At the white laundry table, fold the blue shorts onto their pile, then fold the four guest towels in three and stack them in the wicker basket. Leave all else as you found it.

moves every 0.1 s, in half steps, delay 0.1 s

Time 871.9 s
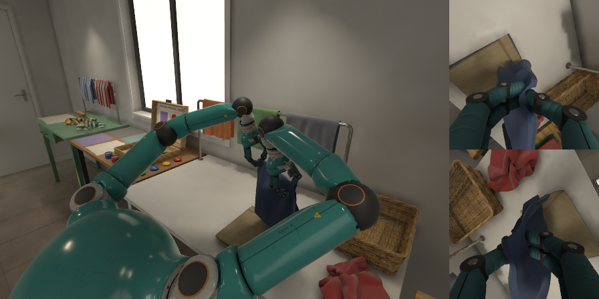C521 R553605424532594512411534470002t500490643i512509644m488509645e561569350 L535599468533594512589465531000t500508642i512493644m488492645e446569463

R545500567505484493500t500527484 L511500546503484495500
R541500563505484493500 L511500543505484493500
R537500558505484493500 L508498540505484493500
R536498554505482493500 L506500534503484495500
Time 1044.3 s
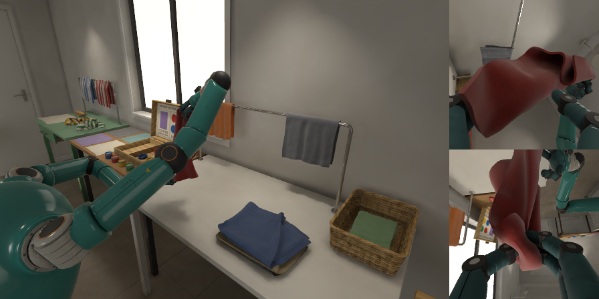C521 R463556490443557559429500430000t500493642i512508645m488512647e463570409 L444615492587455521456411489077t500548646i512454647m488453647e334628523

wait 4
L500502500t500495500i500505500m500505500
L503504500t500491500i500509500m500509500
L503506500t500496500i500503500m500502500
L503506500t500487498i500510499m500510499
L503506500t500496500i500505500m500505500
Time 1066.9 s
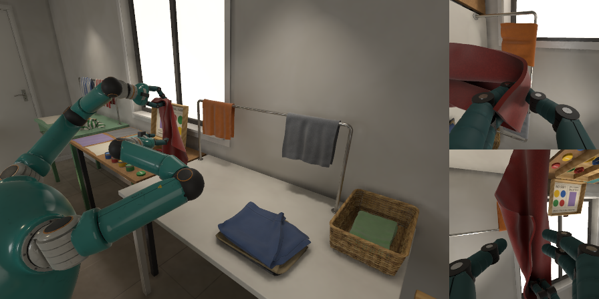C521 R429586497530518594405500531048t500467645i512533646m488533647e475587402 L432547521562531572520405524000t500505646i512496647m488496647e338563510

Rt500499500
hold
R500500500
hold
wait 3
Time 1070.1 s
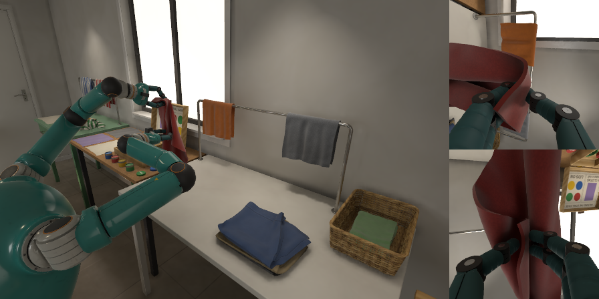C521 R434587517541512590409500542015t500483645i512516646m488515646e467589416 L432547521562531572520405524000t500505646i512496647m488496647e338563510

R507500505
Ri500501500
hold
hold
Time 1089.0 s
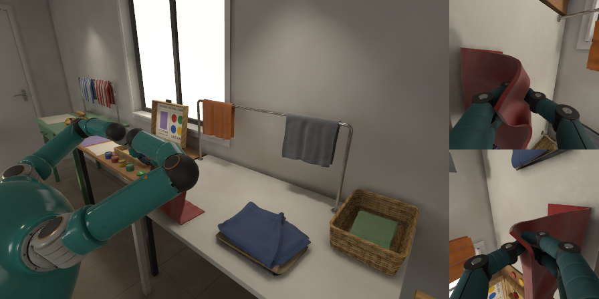C521 R454611477545573552452569445000t500496641i512504643m488506644e473570387 L421614506544573552547431555000t500505646i512496647m488496647e336580519

R525536526 L522536529
R523536527498500501500 L522538529498500501500
R522538526 L522540529
R522538526498500501500 L523538527498500501500
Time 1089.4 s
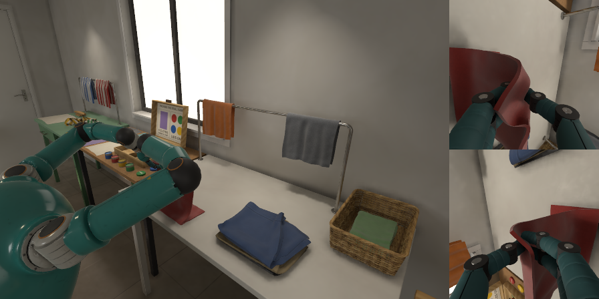C521 R459619483544574551452567444000t500496641i512504643m488506644e474574390 L427621512543574551548433556000t500505646i512496647m488496647e338585520

R524538524 L523536527
R522534526498500501500 L522536529498500501500
R521532524498500501500 L521534527
R521534524498500501500 L519534526498500501500
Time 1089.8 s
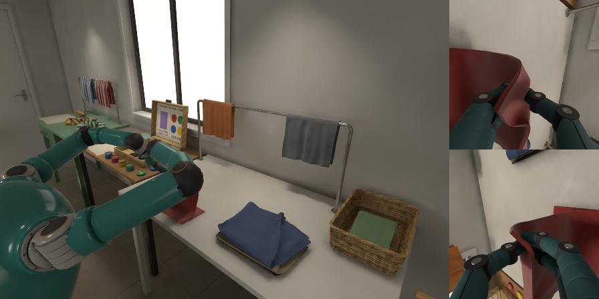C521 R464627488543575550451566443000t500496641i512504643m488506644e475578393 L432630518543575550549434557000t500505645i512496647m488496647e340590521

R521532521498500501500 L520532523e510512499
R520532520498500501500 L520530523498500501500
R518528518e499510511 L517528523
R516528518498500501500 L515528521498500501500
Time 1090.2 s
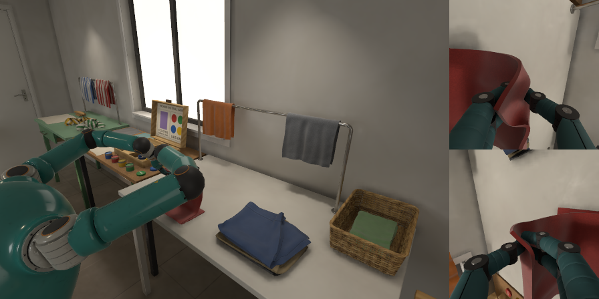C521 R468634493543576549450565442000t500496641i512504643m488506644e476583397 L436636523542576549550435558000t500505645i512496647m488496647e342593521

R514524517 L513526518
R512522514 L512522516
R507512508 L508514509
hold
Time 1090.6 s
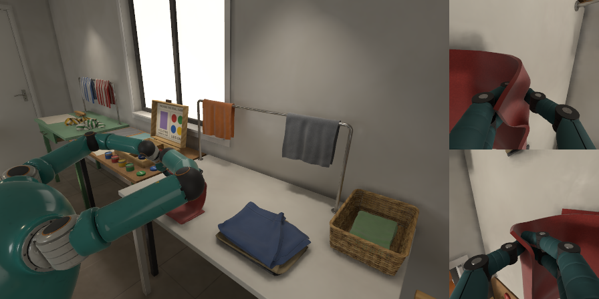C521 R471639497542577548450564442000t500496641i512504643m488506644e475585399 L439642527542577549550436558000t500505645i512496647m488496647e344596521

hold
hold
R495504491 L492504494
R488510484 L488508486
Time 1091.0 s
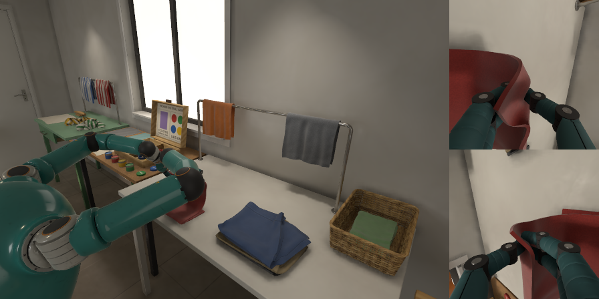C521 R471640496542577548450564442000t500496641i512504643m488506644e475586400 L439642527542576549550436558000t500505645i512496647m488496647e344597521

R483512480502500499500 L486510483502500499500
R482514479503500497500 L483512483
R482518479 L482514482502500499500
R480520477503500500500 L482518479502500499500
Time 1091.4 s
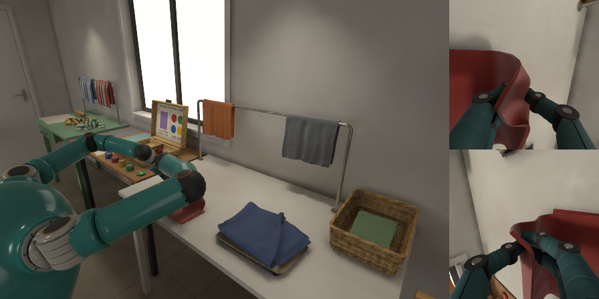C521 R467643492543575550451566443000t500496641i512504643m488506644e476586398 L436644523543576550549435557000t500505645i512496647m488496647e342598522

R480522477503500500500 L482520479502500499500
R482526476502500499500 L482522479502500499500
R482528476502500499500 L483524480502500499500
R480530477502500499500 L483526480502500499500
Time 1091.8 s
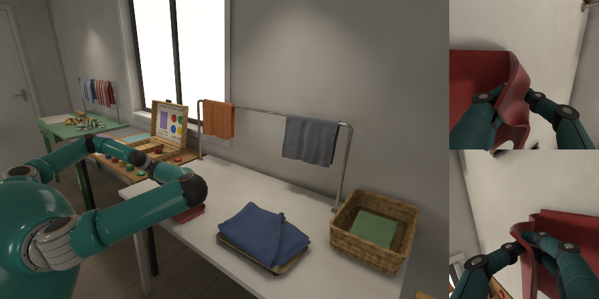C521 R463648487544574551452567444000t500496641i512504643m488506644e478588396 L432649518544574550549433556000t500505645i512496647m488496647e341600523

R480532477502500499500 L484528482502498499500
R482532479502500499500 L483530483502498499500
R483530480503500497500 L484528482502500499500
R483530480e500510506 L484528482502500499500
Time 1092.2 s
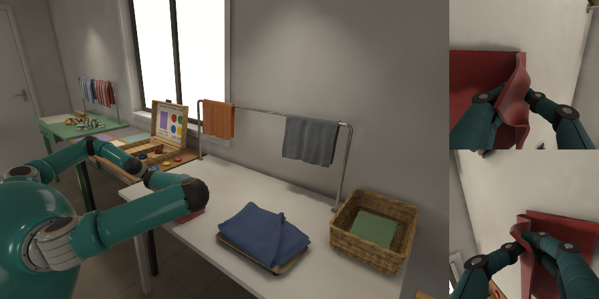C521 R459654482545573552452569445000t500496641i512504643m488506644e479592396 L428655514544573552547432556000t500505645i512496647m488496647e340603523

R482530479 L484526482502500499500
R483526480502500499500 L486524483502500499500
R483526480 L486522483502500499500
R484522482 L486520483502500499500
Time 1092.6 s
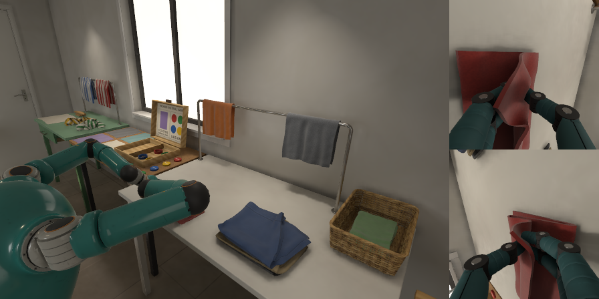C521 R455661478545571553453570446000t500496641i512504643m488506644e479595397 L425661510545572552546431555000t500505645i512496647m488496647e340606524

R486520483 L487518485
R488518486502500499500 L490514488
R493510492 L495508494
L499504498502500499500
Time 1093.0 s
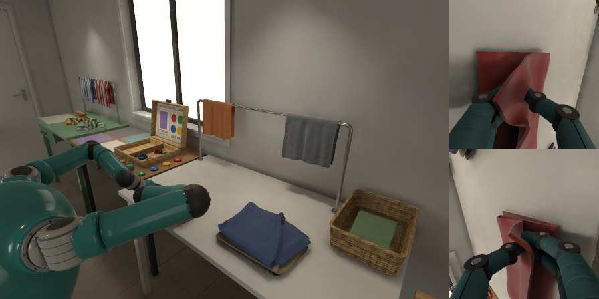C521 R452665475546571554454571447000t500496641i512504643m488506644e479598397 L422664507546572553546430555000t500505645i512496647m488496647e340608524

L500500500
hold
Rt500522486m500481490 Lt500469478i500525485m500526484
R505492503t500515492i500490495m500487494 L504494507t500477485i500517490m500518489
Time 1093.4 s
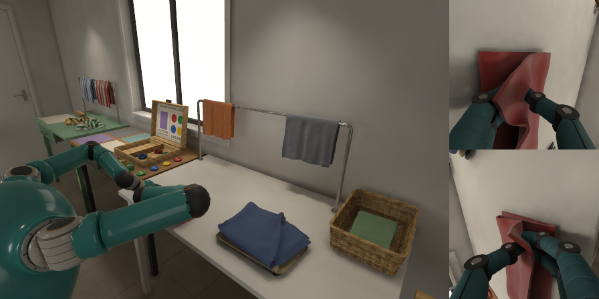C521 R452665475546571554454571447000t500496641i512504643m488506644e479598398 L422664507546571553546429554000t500505645i512496647m488496647e340609524

R508484506t500499500i500502500m500499499 L508488512t500491494i500506496m500507495
R508486506t500487504i500513503m500511502 L508488509t500510500i500489500m500490499
R505492503i500512503m500509502 L505492506t500505500i500496500m500497499
R504494505t500481504i500517502m500515502 L504494505t500514501i500487501m500488500
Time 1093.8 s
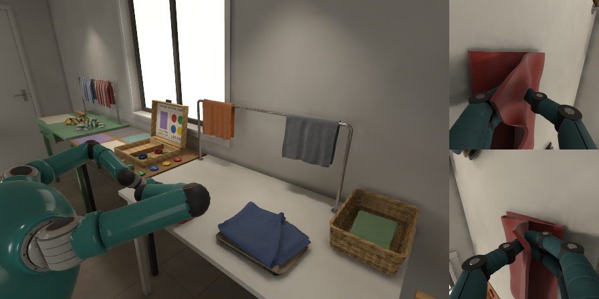C521 R453662476546571554454571447004t500490643i512511645m488511645e479597397 L423662509546571553546429554000t500508645i512492646m488492646e340608524

R502494506t500492501i500507501m500506501 L504494505t500507501i500494501m500494501
R501494504t500491500i500509500m500509500 L504494505t500512500i500488500m500488500
R503494503m500505500 L504496505t500510500i500489500m500489500
hold
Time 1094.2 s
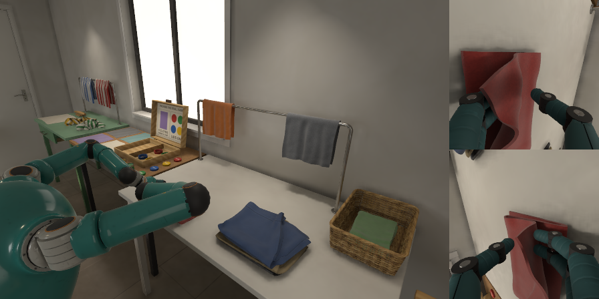C521 R454661476546571554454571447028t500477645i512522647m488522646e479596397 L424661510546571553546429554020t500520646i512482647m488482647e340607524

Li500495500
hold
hold
hold
R495500494497500500500m500501500 L492498491497500503500i500499500
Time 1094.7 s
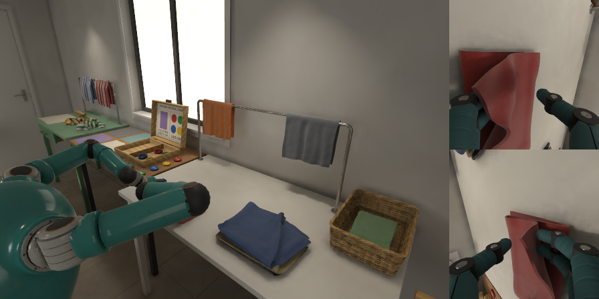C521 R454661477546571554454571447034t500474645i512525646m488525647e479596396 L424661510546571553546429554034t500526646i512475647m488475647e340607524

R490498488494500502500t500499500i500501500 L486498483495500504500t500501500m500499500
R484496485495500504500 L482498479495500504500
R486496483495500504500m500501500 L483498477497500505500
R486498483494500505500 L482498476495500507500e504488499
